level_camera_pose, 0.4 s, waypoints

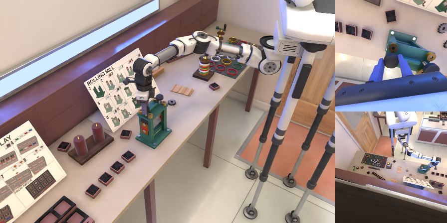R -102 887 1027, 0 100 0, 13 0 99, 36. Base. Camera 1110, 0 66 75, 100 0 0
R475722507500600500513500599036 B500500500

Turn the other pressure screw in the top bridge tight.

R475721507500600500587500550030
